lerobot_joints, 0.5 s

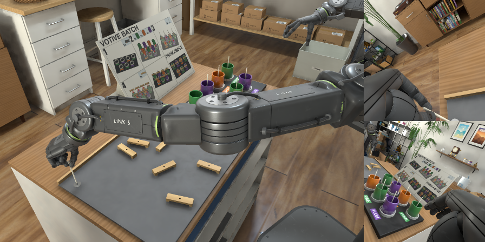R joints 82 71 -84 93 139 -52 -46, 520 -255 187, -3 44 -90, 59 73 34, 81, tips 13 -10 103, 18 89 104, 3 90 105, -11 90 102, -24 88 86. L joints 102 79 -118 53 82 -45 33, 464 736 108, 0 0 -100, -63 -78 0, 0, tips 12 -32 104, 14 -46 105, 6 -36 61, -8 -33 54, -18 -33 49. Torso joints 637. Base. Camera -129 807 662, 63 -46 -62, -59 -81 1
{"right_j1.pos": 81.8, "right_j2.pos": 71.4, "right_j3.pos": -84.3, "right_j4.pos": 93.2, "right_j5.pos": 138.6, "right_j6.pos": -51.7, "right_j7.pos": -46.2, "right_grip.pos": 100, "right_thumb_x.pos": 12.5, "right_thumb_y.pos": -10.4, "right_thumb_z.pos": 103.3, "right_index_x.pos": 17.7, "right_index_y.pos": 89.0, "right_index_z.pos": 104.3, "right_middle_x.pos": 3.3, "right_middle_y.pos": 89.6, "right_middle_z.pos": 105.3, "right_ring_x.pos": -10.5, "right_ring_y.pos": 89.9, "right_ring_z.pos": 102.2, "right_little_x.pos": -23.6, "right_little_y.pos": 87.9, "right_little_z.pos": 85.8, "left_j1.pos": 102.0, "left_j2.pos": 79.4, "left_j3.pos": -118.3, "left_j4.pos": 53.0, "left_j5.pos": 82.5, "left_j6.pos": -45.2, "left_j7.pos": 32.6, "left_grip.pos": 0, "left_thumb_x.pos": 12.5, "left_thumb_y.pos": -32.5, "left_thumb_z.pos": 104.2, "left_index_x.pos": 13.6, "left_index_y.pos": -45.9, "left_index_z.pos": 105.3, "left_middle_x.pos": 5.6, "left_middle_y.pos": -36.5, "left_middle_z.pos": 61.2, "left_ring_x.pos": -8.0, "left_ring_y.pos": -33.4, "left_ring_z.pos": 54.1, "left_little_x.pos": -18.0, "left_little_y.pos": -33.0, "left_little_z.pos": 48.8, "t1.pos": 636.5, "forward.pos": 0.0, "left.pos": 0.0, "turn_left.pos": 0.0}

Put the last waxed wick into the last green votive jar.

{"right_j1.pos": 81.8, "right_j2.pos": 71.4, "right_j3.pos": -84.3, "right_j4.pos": 93.2, "right_j5.pos": 138.6, "right_j6.pos": -51.8, "right_j7.pos": -46.2, "right_grip.pos": 100, "right_thumb_x.pos": 12.5, "right_thumb_y.pos": -10.3, "right_thumb_z.pos": 103.3, "right_index_x.pos": 17.8, "right_index_y.pos": 89.0, "right_index_z.pos": 104.3, "right_middle_x.pos": 3.3, "right_middle_y.pos": 89.6, "right_middle_z.pos": 105.3, "right_ring_x.pos": -10.6, "right_ring_y.pos": 89.9, "right_ring_z.pos": 102.2, "right_little_x.pos": -23.7, "right_little_y.pos": 87.8, "right_little_z.pos": 85.8, "left_j1.pos": 110.1, "left_j2.pos": 84.2, "left_j3.pos": -113.7, "left_j4.pos": 74.1, "left_j5.pos": 66.0, "left_j6.pos": -60.2, "left_j7.pos": 48.5, "left_grip.pos": 0, "left_thumb_x.pos": 12.7, "left_thumb_y.pos": -34.0, "left_thumb_z.pos": 103.7, "left_index_x.pos": 13.6, "left_index_y.pos": -44.6, "left_index_z.pos": 104.9, "left_middle_x.pos": 5.6, "left_middle_y.pos": -36.4, "left_middle_z.pos": 61.7, "left_ring_x.pos": -8.1, "left_ring_y.pos": -33.5, "left_ring_z.pos": 54.0, "left_little_x.pos": -17.9, "left_little_y.pos": -33.1, "left_little_z.pos": 48.7, "t1.pos": 636.5, "forward.pos": -0.1, "left.pos": 0.1, "turn_left.pos": 0.0}
